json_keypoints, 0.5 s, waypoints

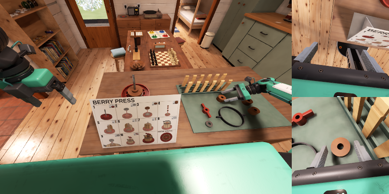R 529 -623 52, 21 68 -70, 96 -29 1, 67. L 350 297 337, 0 0 -100, 1 -100 0, 110. Base. Camera 129 -7 616, 61 -5 -79, -8 -100 0
{"right": {"points": [503.8, -704.2, 136.7, 487.2, -610.2, 52.0, 570.3, -635.0, 52.5]}, "left": {"points": [350.1, 297.3, 456.6, 350.7, 231.9, 336.8, 348.8, 361.9, 336.4]}, "base": [0.0, 0.0, 0.000]}

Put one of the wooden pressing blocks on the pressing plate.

{"right": {"points": [506.6, -695.8, 119.7, 509.1, -608.2, 34.4, 553.8, -621.6, 34.8]}, "left": {"points": [349.7, 297.4, 456.7, 350.3, 231.9, 337.0, 348.5, 361.9, 336.4]}}
